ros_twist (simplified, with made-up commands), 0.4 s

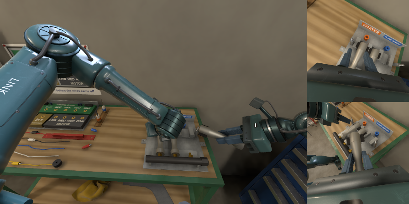R 441 -151 143, 22 71 -67, 96 -29 0, 26. L 468 76 101, 58 25 -78, 42 -91 3, 37. Base. Head 12 36. Camera 115 19 494, 79 18 -58, 22 -98 0

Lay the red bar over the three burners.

right_twist: {linear: {x: 0.065, y: 0.107, z: -0.071}, angular: {x: -0.02, y: 0.02, z: -1.16}}
right_gripper: {position: 0.000}
left_twist: {linear: {x: -0.026, y: 0.273, z: 0.011}, angular: {x: 0.17, y: -0.14, z: 1.05}}
left_gripper: {position: 0.037}
cmd_vel: {linear: {x: 0.000, y: 0.000}, angular: {z: 0.000}}
head: {pan: 0.00, tilt: 0.00}
